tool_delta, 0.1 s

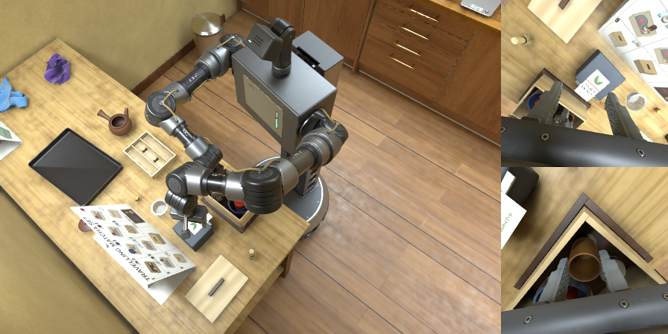R -201 1373 605, 0 100 0, -22 0 97, 41. L -250 1181 410, 0 100 -1, -98 0 18, 61. Base. Camera 1453, -4 88 47, 100 5 0

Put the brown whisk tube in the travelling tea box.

R500501506500500500496 L500500500500500500499
